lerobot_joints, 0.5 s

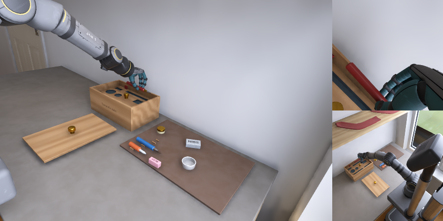R joints -18 53 -13 74 -24 0 37, 707 103 141, 29 2 -96, 95 3 29, 9, tips 13 28 104, 18 49 105, 3 50 106. Torso joints 574. Base. Camera 126 -512 472, 70 55 -46, 65 -76 9
{"j1.pos": -18.1, "j2.pos": 53.5, "j3.pos": -13.2, "j4.pos": 73.7, "j5.pos": -23.5, "j6.pos": 0.2, "j7.pos": 37.1, "grip.pos": 11, "thumb_x.pos": 12.9, "thumb_y.pos": 27.8, "thumb_z.pos": 104.3, "index_x.pos": 17.8, "index_y.pos": 49.2, "index_z.pos": 105.4, "middle_x.pos": 3.0, "middle_y.pos": 49.6, "middle_z.pos": 105.6, "t1.pos": 573.8, "forward.pos": 0.0, "left.pos": 0.0, "turn_left.pos": 0.0}

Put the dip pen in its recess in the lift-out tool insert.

{"j1.pos": -21.8, "j2.pos": 57.8, "j3.pos": -16.3, "j4.pos": 68.4, "j5.pos": -21.2, "j6.pos": 1.5, "j7.pos": 38.8, "grip.pos": 0, "thumb_x.pos": 13.8, "thumb_y.pos": 38.7, "thumb_z.pos": 100.8, "index_x.pos": 16.9, "index_y.pos": 41.5, "index_z.pos": 102.7, "middle_x.pos": 3.2, "middle_y.pos": 45.8, "middle_z.pos": 104.2, "t1.pos": 573.8, "forward.pos": 0.1, "left.pos": 0.1, "turn_left.pos": 0.0}
